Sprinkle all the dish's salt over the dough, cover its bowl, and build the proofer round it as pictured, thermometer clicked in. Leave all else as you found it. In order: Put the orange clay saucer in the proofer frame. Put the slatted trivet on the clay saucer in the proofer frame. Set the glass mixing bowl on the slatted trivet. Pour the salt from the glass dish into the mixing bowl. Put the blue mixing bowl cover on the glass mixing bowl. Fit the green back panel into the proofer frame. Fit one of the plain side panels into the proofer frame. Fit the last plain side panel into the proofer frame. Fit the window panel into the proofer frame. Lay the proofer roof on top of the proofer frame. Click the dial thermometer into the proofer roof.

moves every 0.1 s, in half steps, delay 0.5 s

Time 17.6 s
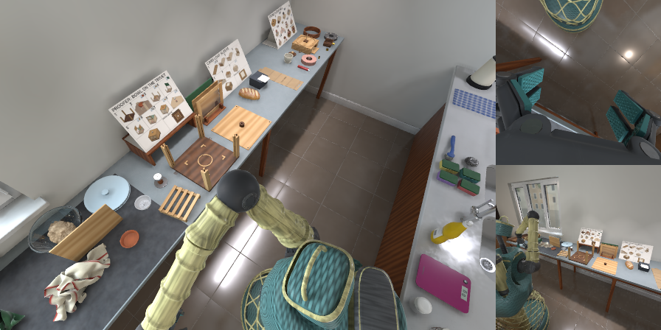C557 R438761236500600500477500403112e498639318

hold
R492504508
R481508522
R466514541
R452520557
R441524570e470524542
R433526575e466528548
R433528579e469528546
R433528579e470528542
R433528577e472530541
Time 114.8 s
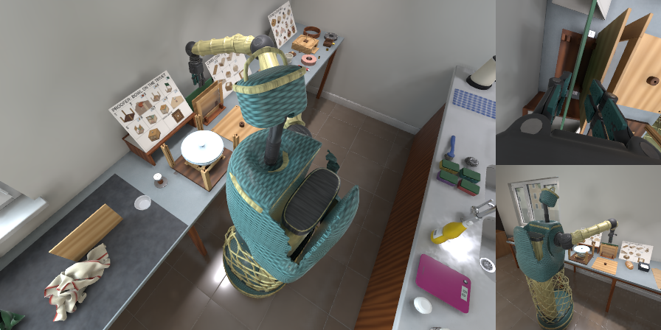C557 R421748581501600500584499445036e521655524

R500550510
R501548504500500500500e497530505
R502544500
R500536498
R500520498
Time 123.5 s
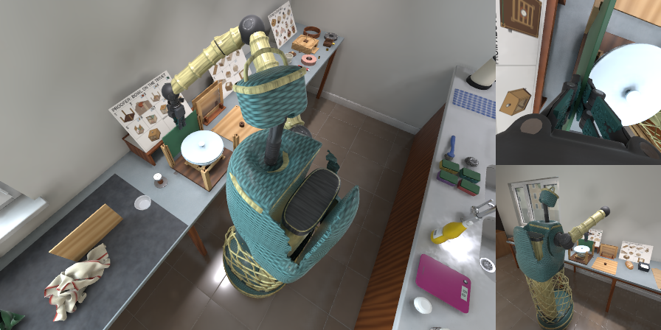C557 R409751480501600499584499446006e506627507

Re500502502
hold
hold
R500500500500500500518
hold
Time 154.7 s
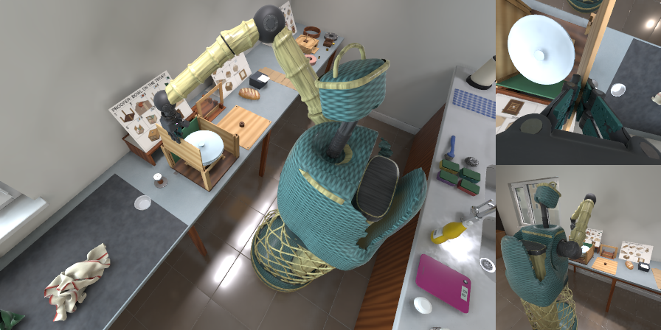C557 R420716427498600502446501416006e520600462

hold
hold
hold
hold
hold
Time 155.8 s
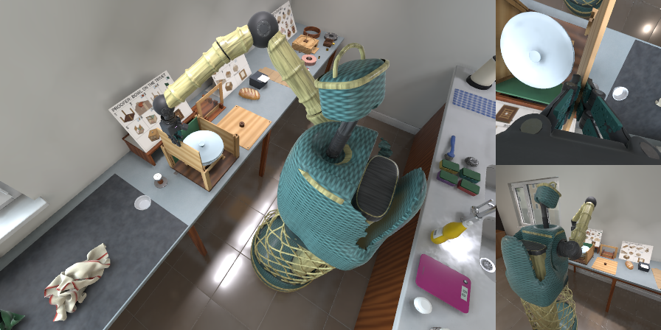C557 R419723428501600500446500416006e516605464

R502574500
R500574500
R500574500e468538497
R500564500
R502554500
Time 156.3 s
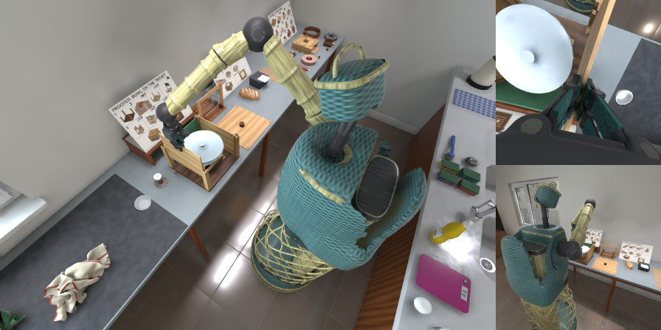C557 R419737428501600500446501416006e510612464

R502540500
R501526502
R500512502
hold
hold
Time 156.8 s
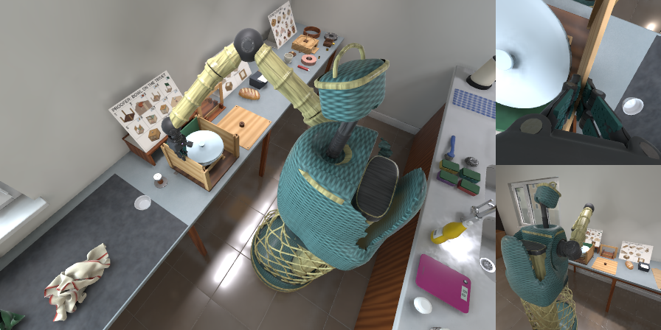C557 R418756428501600500446501416006e502621463

R500498500
hold
hold
hold
hold
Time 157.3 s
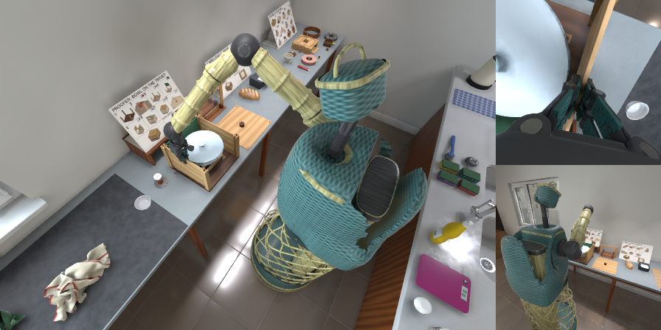C557 R418761428501600500446500416006e501623462

hold
hold
hold
R500500500500500500518
hold
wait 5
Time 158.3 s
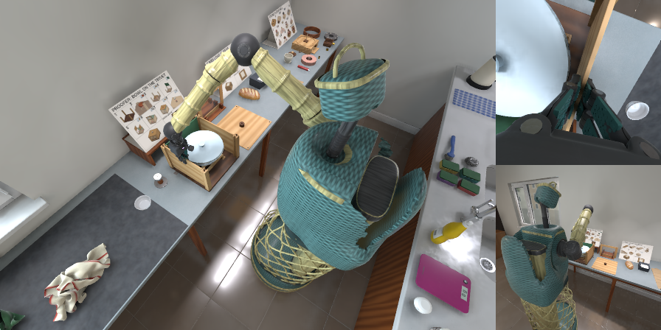C557 R418761428501600500446501416016e501623462

R502478500
R501456502
R502436511500498500500
R504432526500494500500e534472528
R509448558500484500500
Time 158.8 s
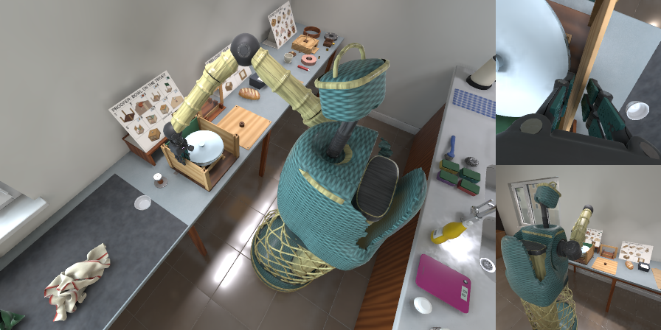C557 R418761428501600500446501416024e501623462

R514468589500474500503
R515482602498468500500
R517486603500466498500e545516582
R517490603500466498500e543522580
R516490606500466500500e544520574
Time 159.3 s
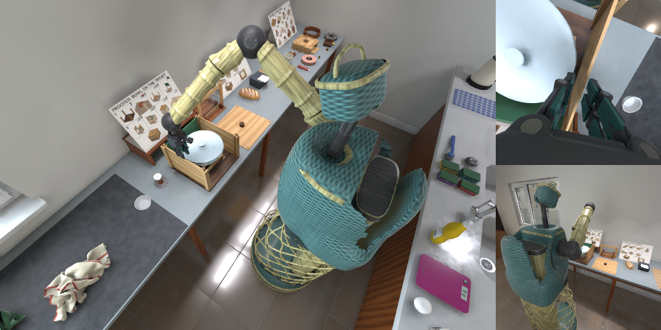C557 R419747434500600501451501413024e509616468

R516492610500466500500e545522570
R516494608502466500504e546526568
R517494604502464500500
R516492600500464500500
R516494600500470500500
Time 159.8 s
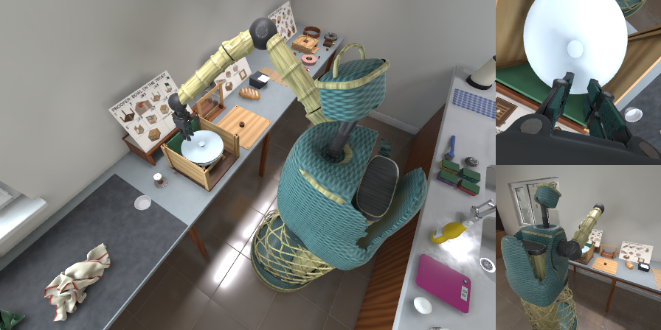C557 R424743462501600500480500402027e521620489

R515498602502472500500e538528548
R514498598502472500500e537530545
R516498598500470500503e533532543
R516500600500468500500e532532540
R517504604502468500500e530536540
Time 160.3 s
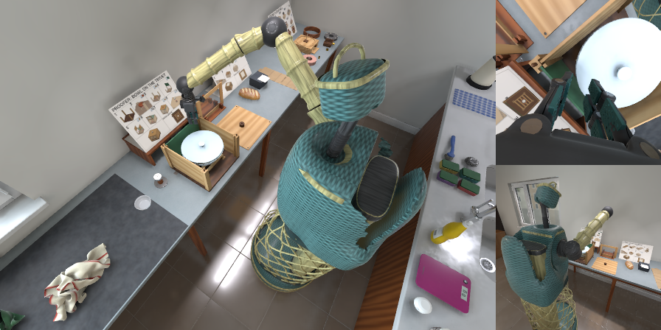C557 R428741491500600499512499401031e533627506

R516506606502466500500e528538537
R516510606502466500500e525540534
R516514606502466500500e520540529
R516518606500466500500e516544526
R517518604500466500500e513544524
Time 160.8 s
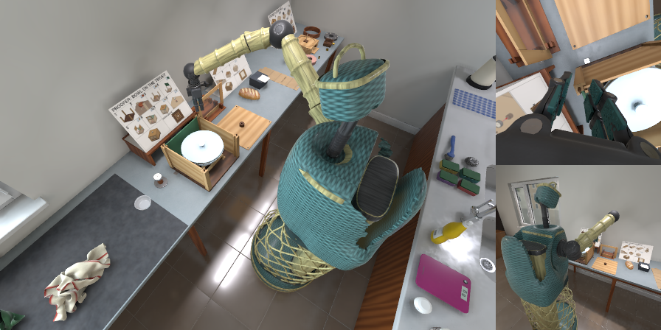C557 R432741519500600500540500408034e543636518

R517518604502466500500e507546522
R515518602502468500500e504544517
R515516594502472500500e496544516
R510512570502478500500
R506508546502484500500
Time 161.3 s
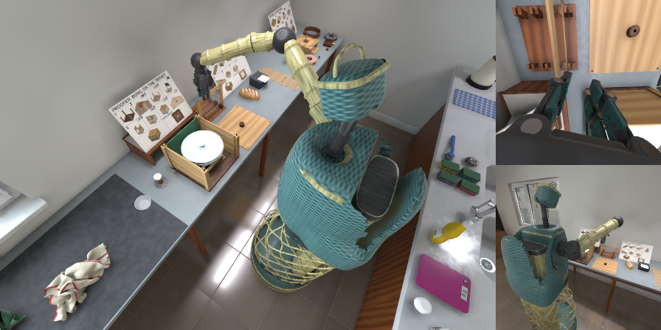C557 R436745548500600499567499426034e548648526

R501502521
R499500504502498500500
hold
R500498498
R500498498
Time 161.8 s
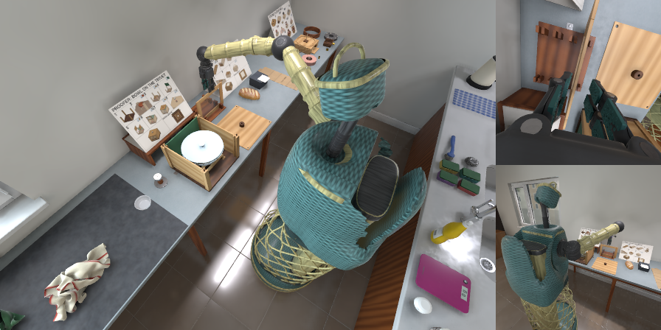C557 R440749570500600499583499444034e548658529

hold
R499498496
hold
hold
hold
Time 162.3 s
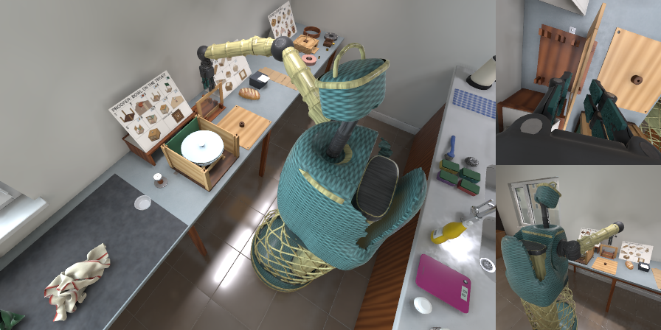C557 R440749571500600500583500445034e548658529

R499518496
R499538494500498500500
R499550494
R499548498
R500542498e493526504
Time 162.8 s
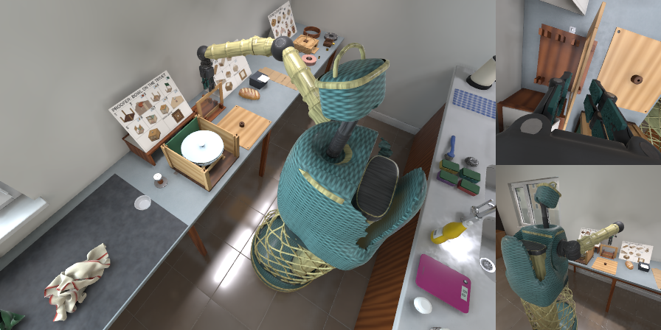C557 R440749571500600500583500445034e548658529

R500536498e497522503
R500520500e498512501
R499506498e498502500
Re500500500
R500498498500500500466
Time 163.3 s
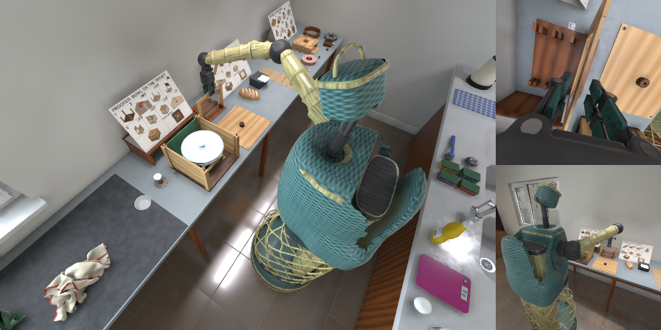C557 R439761570500600500584500446034e546663530

hold
hold
hold
hold
hold
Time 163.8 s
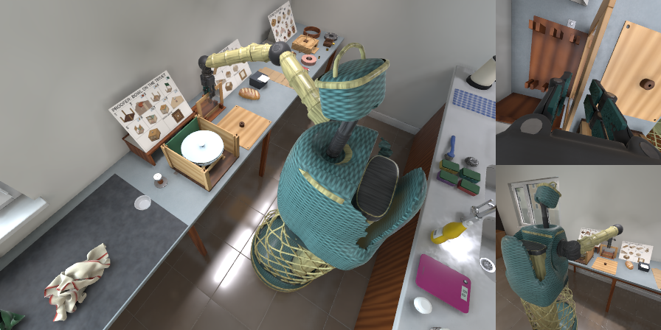C557 R439763570500600500584500446033e546665530

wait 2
R500474498
R500450498
R499426496
R499416494e513462497
R501404486e519456496
R505398479e523452497
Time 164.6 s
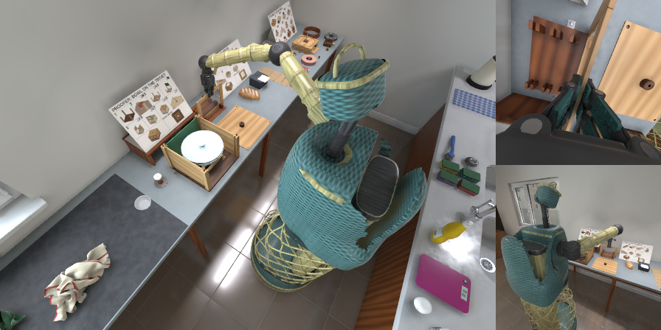C557 R439763570500600500584500446005e546664530

R506394475
R506390473
R505390468
R506390466e520446486
R507392463e522450487
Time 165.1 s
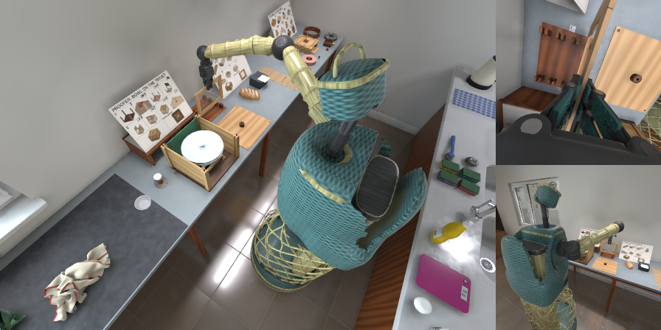C557 R440742568500600500584500446005e551653529

R509394459e522450487
R509394453e522450483
R510398449e521452482
R512408437
R516422424
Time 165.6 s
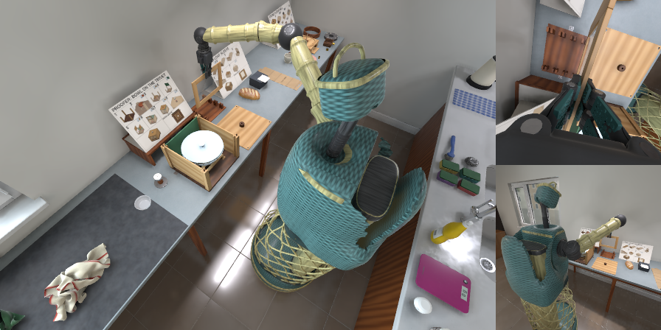C557 R441714561500600500584500446005e557638526

R519452408
R522478396e533468491
R523502392e532478495
R523512390e526480496
R523518390e520482494
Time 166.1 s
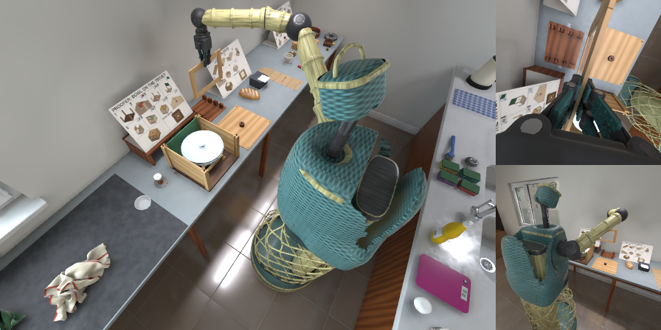C557 R445688547500600500584500446005e564624521

R521520390
R524524388
R523522390
R523522392e501484488
R523522390e497486487
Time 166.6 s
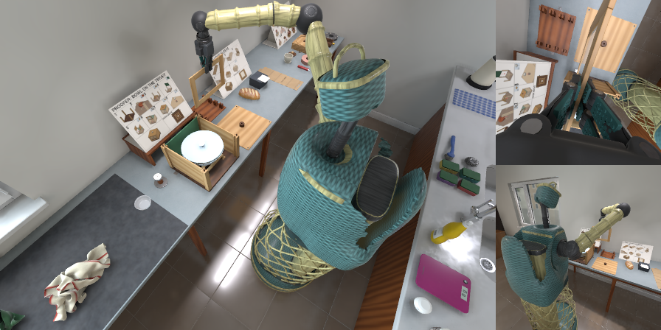C557 R451686519500600501584501445005e572617519

R523524390e491482484
R523524390e488480481
R523522390e483478478
R523522390e480478473
R523522390e476476470
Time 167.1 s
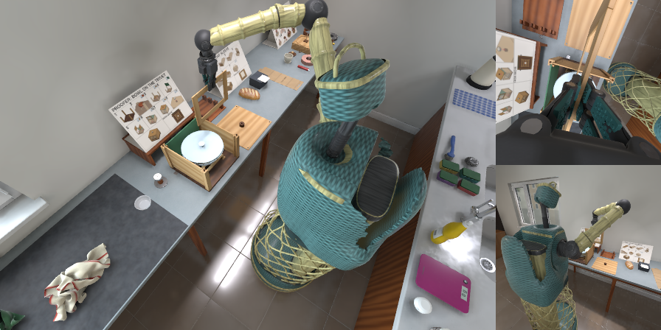C557 R457692491500600501584501445005e573611515

R523522392e470478469
R521520398
R519520408
R514516429
R510508455
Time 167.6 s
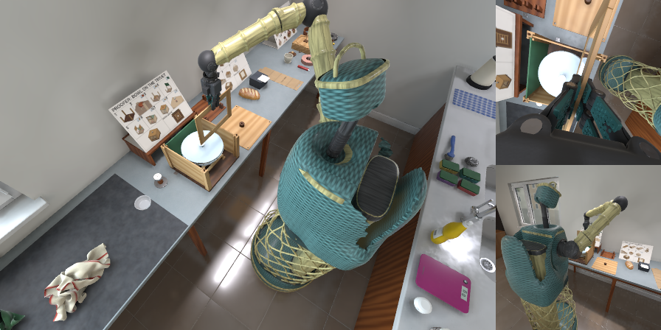C557 R464699462500600501584500445005e568605508

R505502479
R502500492
hold
hold
R503514507495500503500
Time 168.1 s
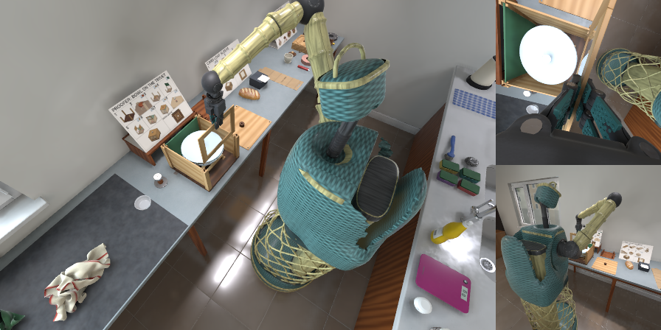C557 R469704439500600501584500445005e562599500

R507526514493498504500e511526531
R507528514493498503500e508526528
R504522509e501516515
R501516502
R502514499
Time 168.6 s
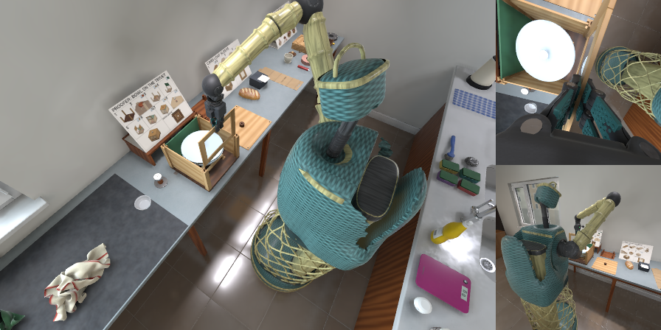C557 R469704437500600500584500446005e562600501

R502514500
R501516502
R500518500
R497520495502500499500
R496524493505500497500
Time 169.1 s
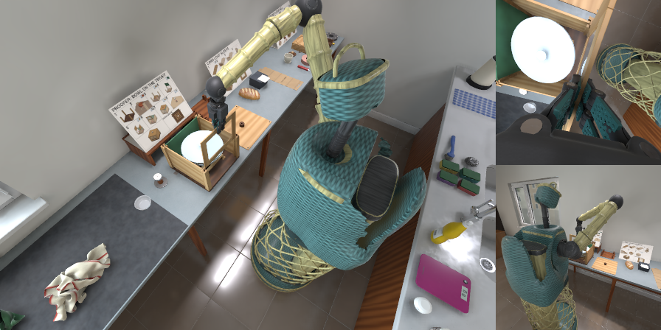C557 R471711440498600496584499446005e562604505

R494528490505500497500
R496532491505500497500e468504488
R496528493505500497500
R497516495
hold
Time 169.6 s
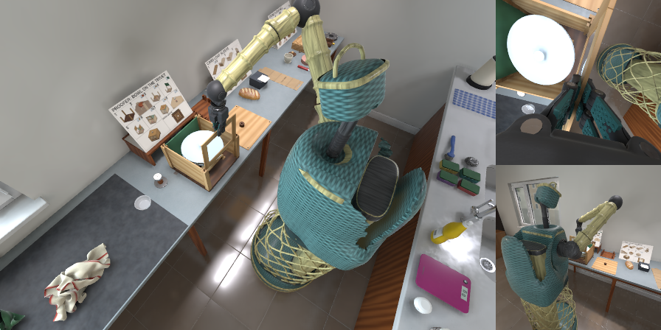C557 R471716440499600497584499446005e559605504

hold
hold
hold
hold
R500520498
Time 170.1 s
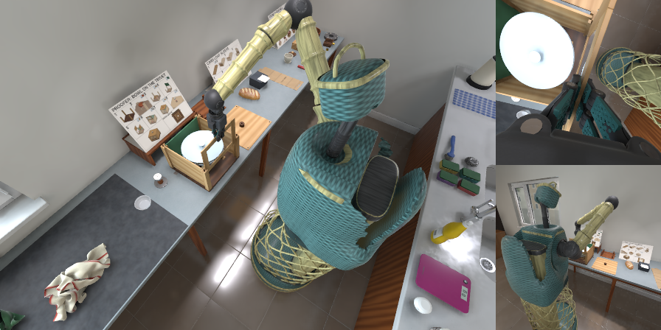C557 R469723438501600500584499446005e553605501

R500544500
R500562500e469522501
R500570500e463526502
R500576498e459528499
R500572498e458526494
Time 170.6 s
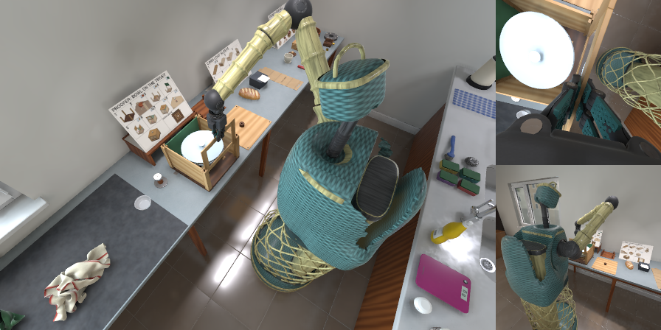C557 R469723438501600500584499446005e552606501

R500572498e458528494
R500572498e458528494
R500564498e462528495
R500554498e466524494
R500538500e477518495
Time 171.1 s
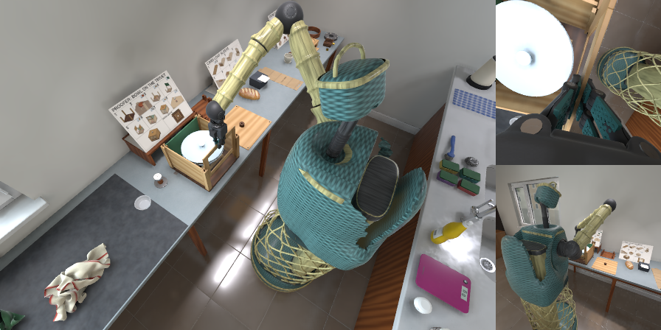C557 R470741438501600500584499446005e541612501

R500526498e483512494
R500512498e491506496
Re496502499
hold
hold
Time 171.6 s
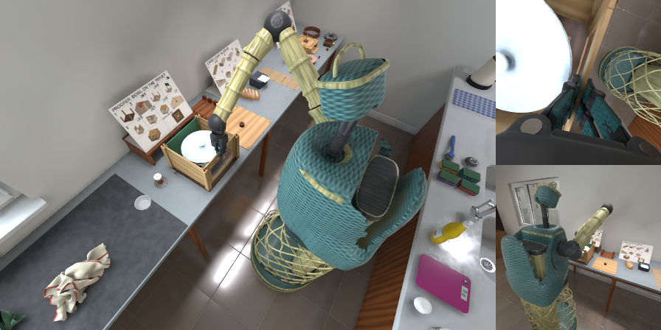C557 R470759438501600500584499446005e532619500

R500498500
hold
hold
hold
R500500498500500500518
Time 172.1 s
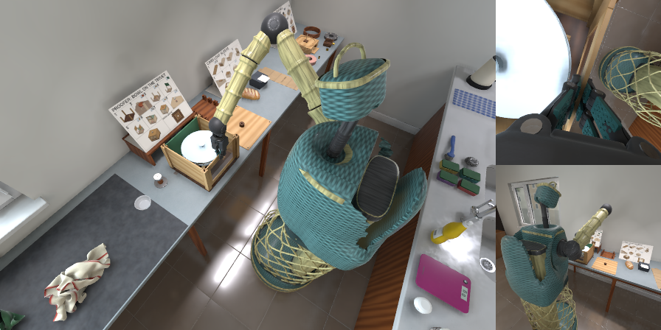C557 R470761438501600500584499446005e531620499

hold
hold
hold
hold
hold
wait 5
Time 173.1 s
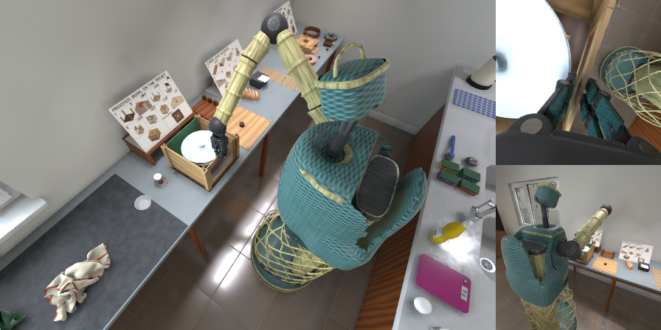C557 R470761438501600500584499446024e531620499

hold
R500500502
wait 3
R500478498
R500454500
R504436509e544472512
R509432525500500500508e558476524
R516446557e573486539
R523464587500500500514e582500552
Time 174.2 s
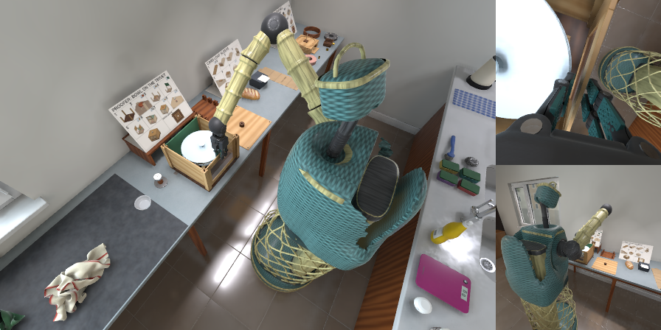C557 R470761439501600500584499446024e532619500

R528476603e589508558
R529480603500500500507e588512553
R529486603e585516548
R529492605502500499507e582520546
R531500608e577524540
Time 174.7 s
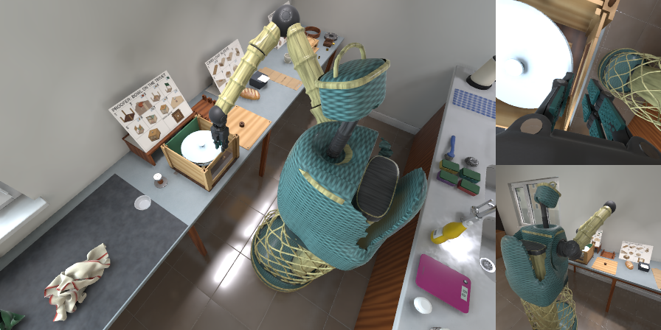C557 R472746447500600500584500446036e549614508

R529508607500500500503e571528537
R526528600e557534536
R526550592502502500503e538540531
R522566581e522544528
R519574576e516548528
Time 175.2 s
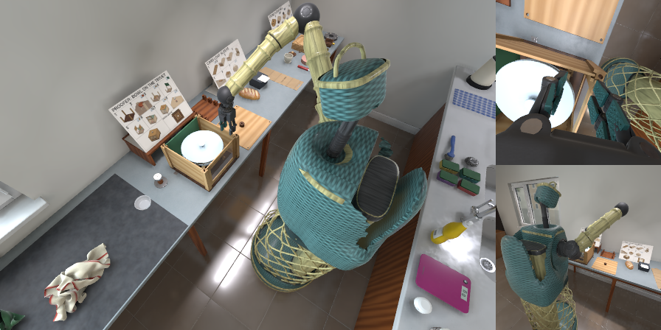C557 R480742475500600500584500446052e573619521

R521578577
R522580575502500500504
R520578572e507548522
R520578572e509550523
R520578574502500500503e506550520
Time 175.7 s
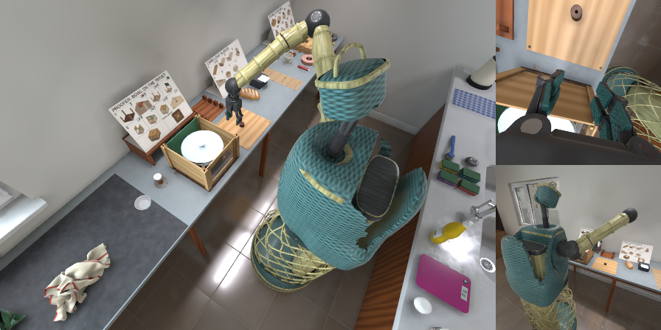C557 R486753501500600499584500446059e584631530

R522578575502500500505e504550519
R521574570e502548517
R518568564e501544515
R513552548e500534510
R507532530e499522506
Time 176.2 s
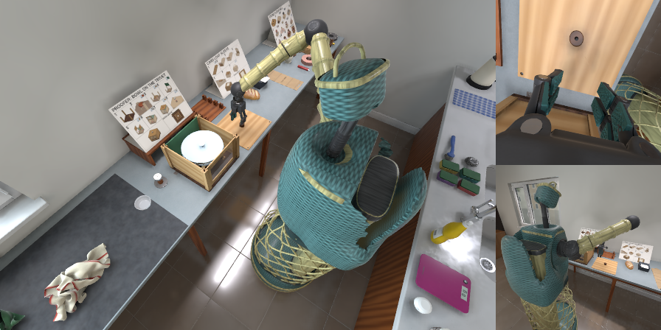C557 R492774521500600499584500446065e586644537

R503514513
hold
hold
hold
R497520503500498500500
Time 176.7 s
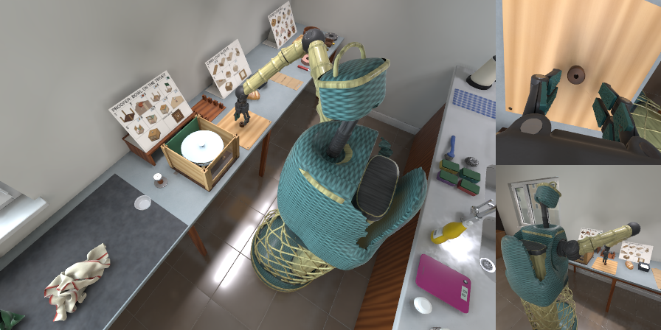C557 R497792538500600499584500446068e587655540

R496540507
R499546504
R500540500
R500522498
R500506498
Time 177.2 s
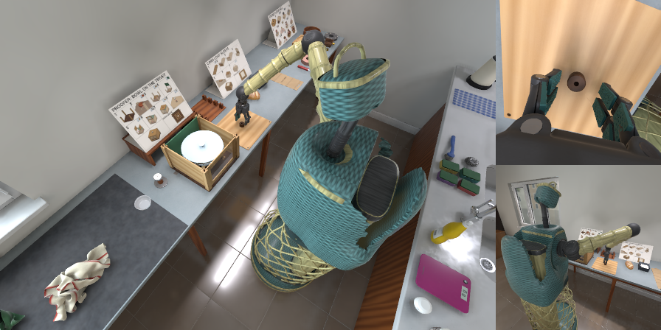C557 R497793539500600500584500446068e586656540

hold
R500500500500500500460
R500498500500500500460
R500498498500500500460e504502501
R500498498500500500476e504502501
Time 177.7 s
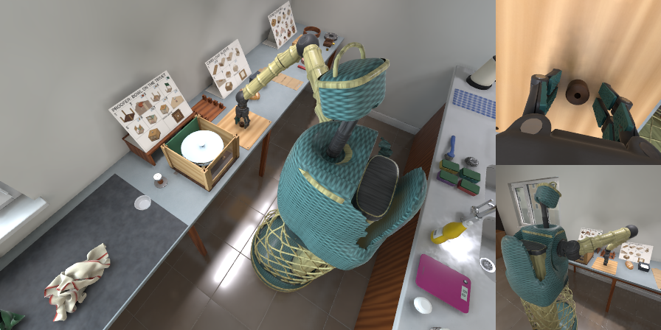C557 R497803540500600500584500447068e582660541

Re502502500
R500500500
hold
hold
R500476500
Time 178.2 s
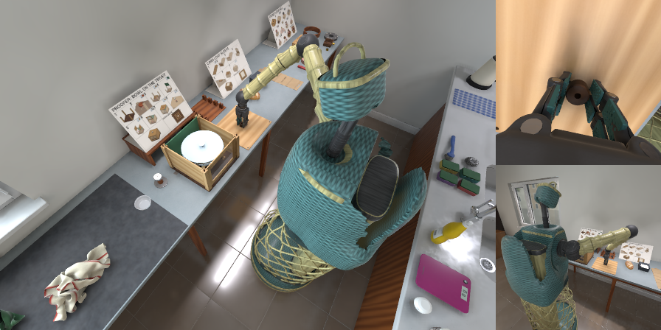C557 R497803540500600500585500447034e582660541

R499450498e523474497
R492422490e530462495
R490404483e528456492
R483392478e527448488
R479390475e524450487
R480390471e522452485
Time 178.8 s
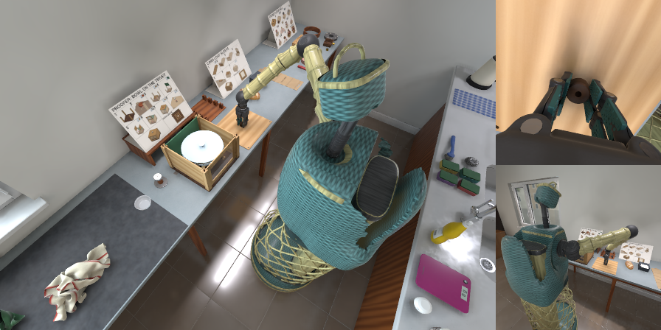C557 R497800540500600500584500447033e584657540

R480388471e520452484
R480388471e519450482
R478388472e515452481
R478390470e513456480
R477394466e507456479
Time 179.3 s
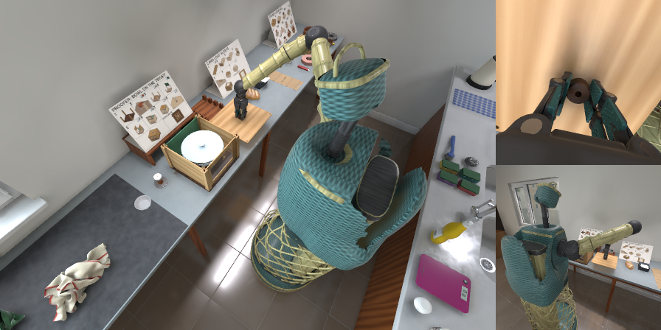C557 R493775535500600500584500446033e592645537

R466412451e485456478
R452434433e460460476
R440462421e438464475
R436484411e424470472
R437494409e418476471
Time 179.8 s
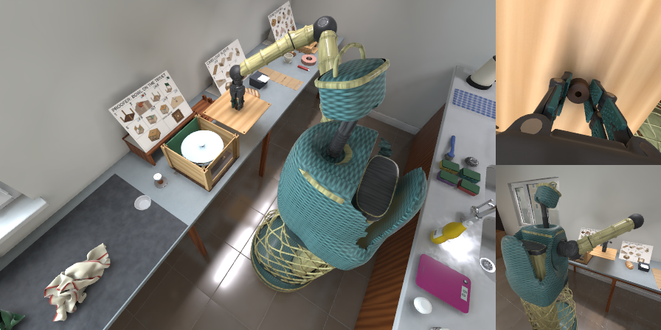C557 R488746528500600500584500446033e596633532

R437496407e417480468
R435494407500500502500e415482466
R435496407e416484462
R435496407e417486460
R435498409e417490458
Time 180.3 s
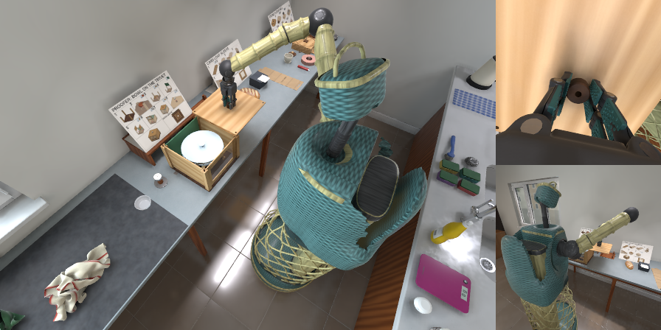C557 R475735509500600500584500446033e579623525

R435502409e414494455
R437508407500500500500e414500453
R440514412
R445520419500500502500
R457516439
